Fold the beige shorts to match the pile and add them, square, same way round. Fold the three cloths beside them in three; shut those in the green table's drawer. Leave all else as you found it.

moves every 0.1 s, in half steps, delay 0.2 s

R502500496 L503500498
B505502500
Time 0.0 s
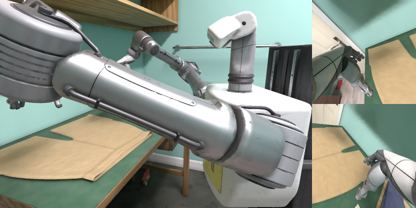C514 R456539498500600500400500501104t509490633i525612635m507613635r489613631e546529541 L411537401500600500600500500103t509510633i525388635m507387635r489387631e461501316

B516506500
R498500497 B528511501
B533514501
B529512501
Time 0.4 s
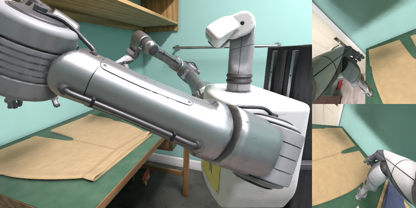C514 R453539497500600500400500500104t509490633i525612635m507613635r489613631e543529541 L408536400500600500600500499103t509510633i525388635m507387635r489387631e459501315

B516507500
R511496502
hold
hold
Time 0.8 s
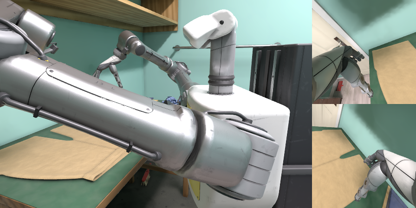C514 R441539492501600500400501500104t509490633i525612635m507613635r489613631e532529536 L396538394501600500600499500103t509510633i525388635m507387635r489387631e448501310

hold
hold
hold
hold
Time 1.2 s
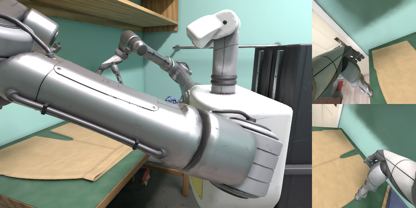C514 R442539492500600500400500500104t509490633i525612635m507613635r489613631e532529536 L397537395500600500600500500103t509510633i525388635m507387635r489387631e448501310

hold
hold
hold
Re492528506
Re483538507
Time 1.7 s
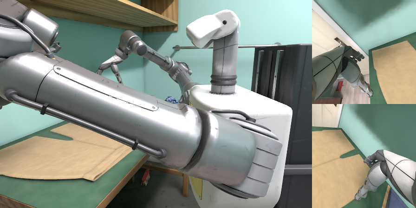C514 R442539492500600500400500500104t509490633i525612635m507613635r489613631e532529536 L398537395500600500600500500103t509510633i525388635m507387635r489387631e448501310

Re476546507
Re470550506
Re466550504
R494500487t501503501i500496501m500496500r500496500 L505500497t501496501i500504501m500504500r500504500
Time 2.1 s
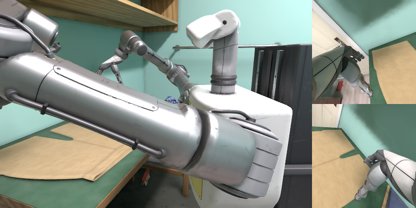C514 R442539493500600500400500500104t509490633i525612635m507613635r489613631e529532537 L398537395500600500600500500103t509510633i525388635m507387635r489387631e448501310

R480500472500502500500t501507501i500493501m500493500r500493500e490484497 L511504495500502500500t501493501i500507501m500507500r500507500
R470498460500504500500t502510501i500491500m500490500r500490500e491456491 L515506494500504500500t502490500i500510500m500510500r500510500
R462498453501504502500t502511500i500490499m500489500r500490500e488450489 L517506493500504500500t502490500i500510500m500511500r500510500
R461500454501504502500t501509499i500490499m500489500r500489500e464476491 L517506496500504500500t502490500i500510500m500511500r500511500
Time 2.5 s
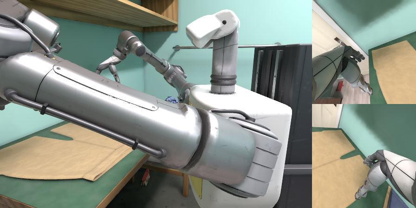C514 R440539489501600500400501501095t509495634i525606636m506607635r489608631e525533536 L399537395500600500600500499095t510504634i525394636m506393635r489392631e448501310

R455502451498506501500t501509500i500490500m500489500r500489500e422522494 L518508495500506500500t502491500i500510500m500511500r500511500
R443506440498506501500t501509500i500490500m500489500r500489500 L521514495500506500500t502490500i500510500m500511500r500511500
R437508432500506500500t502510500i500490500m500489500r500490500 L523516494502506499500t502490500i500510500m500511500r500511500
R437508427501506502500t502510500i500495500m500495500r500495500 L527516493502508499500t501491500i500504500m500505500r500505500
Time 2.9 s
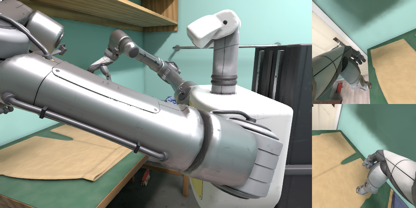C514 R431540480501600500400501505070t511507634i525593635m506593635r489594631e516528534 L402539394500600499600500495068t512492634i525407636m506407635r489406631e449501307

R439510431500506503500t500503500i500495500m500495500r500495500 L530516494500508500500t500497500i500504500m500505500r500505500
R440514432500506503500t500503500e419516462 L531516493500508500500t500497500i500503500
R437516434500508500500t500502500i500498500m500498500e432500462 L530518494500506500500t500496499i500505499
R437516434500508500500t501512498i500494499m500497499e434500458 L530522494500506500500t500501500i500502500
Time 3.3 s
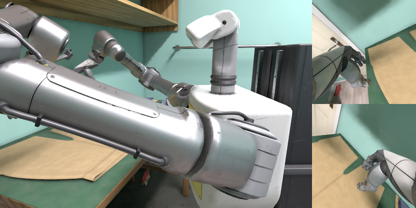C514 R418542467500600500400500509052t513516634i525585635m506585635r489585631e491535526 L407542393500600500600500490052t513483634i525414636m506416635r489415631e449503304

R437518434501508502500t500501500i500499500m500499500e446490462 L530524494500508500500t500499500
R436520437500506503500m500501500e447498459 L531522495502508499500t500501500
R436520437500506503500m500501501e447504456 L533522494502508499500t500499500
R436522437498508501500m500501500e443516450 L534524493500508500500
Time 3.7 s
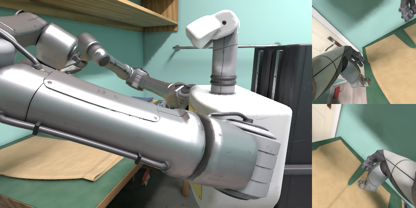C514 R405545453501600501401501515043t514522634i525581635m506582635r489584631e475534516 L413547393500600500599500485048t513482634i525417636m506417635r489416631e449504301

R435522438500508503500 L533528491500508500500
R434522441500508503500 L533526494500506500500
R434524441500506503500 L533526494499506498500
R435526443500506503500 L535528495499508498500
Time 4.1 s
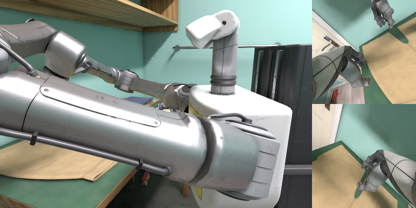C514 R391549441501600500402500520048t513519634i525582635m506583635r489584631e462535504 L419552392499600500598501480048t513481634i525417636m506417635r489416631e449506298

R435528443500508503500 L535530495502508499500
R434532444501508502500 L537532493502508499500
R435534446500508500500 L536532492500506500500
R436538447498506501500 L537534493500506500500
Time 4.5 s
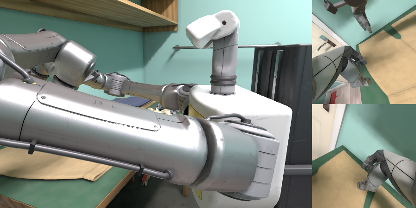C514 R378555429500600500403500525048t513519634i525582635m506583635r489584631e451538490 L426558391500600500597500475048t513481634i525417636m506417635r489416631e449508296

R437542452500506503500 L538538495500506500500
R435544453500506503500 L538540495500508500500
R435546453500508503500e479514442 L538540495500508500500
R435548453500508503500 L538540495502508499500
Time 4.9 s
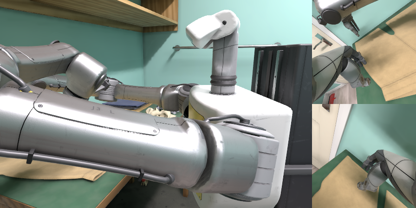C514 R365563418501600501404501529048t513519634i525582635m506583635r489584631e444540476 L433565390499600500596500471048t513481634i525417636m506417635r489416631e448511294

R440546457500506503500 L537540496502506499500
R447546464498506501500e486534434 L535538495499506498500
R455538471e491526445 L528530495
R465532478500504503500 L522524497500504500500
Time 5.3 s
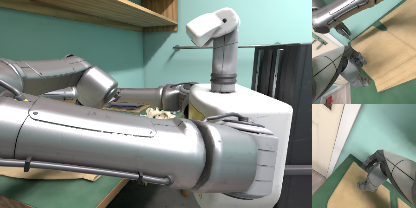C514 R352572408501600501406501534048t513519634i525582635m506583635r489584631e439542460 L441573390500600501594500466048t513481634i525417636m506417635r489416631e447514294

R475518486 L515516497
hold
L503502498
hold
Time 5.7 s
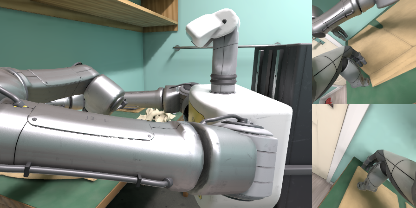C514 R345577404501600501407500536048t513519634i525582635m506583635r489584631e438545449 L444578389500600500593500464048t513481634i525417636m506417635r489416631e446516295

L503500498
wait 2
R502500496 L502500496
L504500495
hold
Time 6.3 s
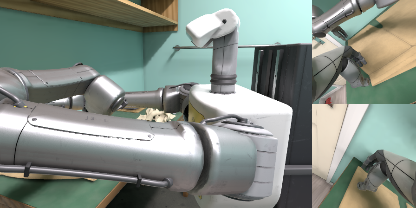C514 R345577404500600500407500536048t513519634i525582635m506583635r489584631e438546449 L445577389500600500593500464048t513481634i525417636m506417635r489416631e446516295

hold
hold
R500506500 L498506501
R494512502 L496514501
R491520504 L494522502
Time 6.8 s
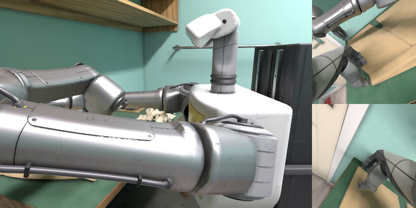C514 R345578404500600500407500536048t513519634i525582635m506583635r489584631e438546449 L445577389500600500593500464048t513481634i525417636m506417635r489416631e446516295

R489524505 L494526502
R492528503 L494528502
R495528503498500501500 L497528500500500500500
R498528501 L499528498
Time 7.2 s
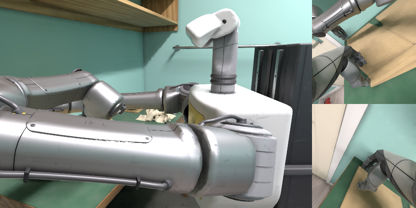C514 R343582405500600500407500536048t513519634i525582635m506583635r489584631e438547448 L443582390500600500593500464048t513481634i525417636m506417635r489416631e445518295

R500524500 L502524499
R502518496 L502520499
R503512498 L503514498
R503506498 L503508498
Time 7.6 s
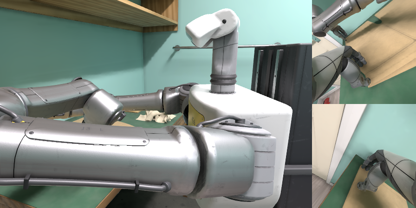C514 R342587406500600500407500536048t513519634i525582635m506583635r489584631e438551448 L443587390500600500593500464048t513481634i525417636m506417635r489416631e444522296

R502502499
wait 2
R502504499 L500504497
R502506499 L500508497
R502506499
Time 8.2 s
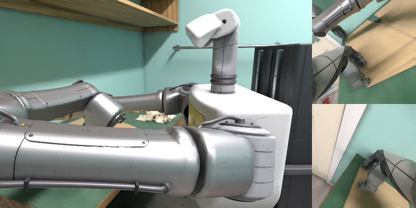C514 R343588406500600500407500536048t513519634i525582635m506583635r489584631e438552448 L443589390500600500593500464048t513481634i525417636m506417635r489416631e444523296

L502506499
Ri500501500 Li500500499
hold
Rt500502500i500499500m500499500r500498500 Lt500499500i500503500m500501500r500502500
R503504498t501505500i500496500m500496500r500495500 L499504498t501496500i500504500m500505500r500505500
R507504495r500495500 L497504500r500505500
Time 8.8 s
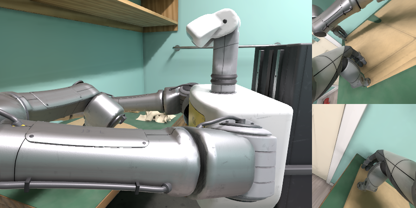C514 R343589406500600500407500536048t513519634i525583635m506583635r489584631e438552448 L443589390500600500593500464048t513481634i525417635m506417635r489416631e444524296

R508504497t501505500i500496500m500496500r500495500 L496504501i500505500m500505500r500505500
R508504497t501505500i500495500m500496500r500495500 L496504501t501496500m500505500r500505500
R507504495m500496500r500495500 L496504501i500504500m500505500r500505500
R508504494t501504500i500495500m500496500r500495500 L496504501t501496500i500505500m500505500r500505500
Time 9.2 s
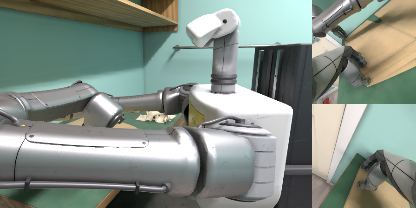C514 R343589405500600500407500536042t514522634i525580635m506580635r489578631e438552449 L442589390500600500593500464043t514480634i525420635m506421635r489422631e444524297

R508504494t501505500i500495500m500496500r500495500 L496504501t501495500m500505500r500505500
R508504494i500495500m500496500r500495500 L496504501i500504500m500505500r500505500
R508504494t501504500i500494500m500496500r500495500 L494504499t501494500i500505500m500505500r500505500
R508504494t501505500i500494500m500496500r500495500 L494504499t501494500i500505500m500505500r500505500
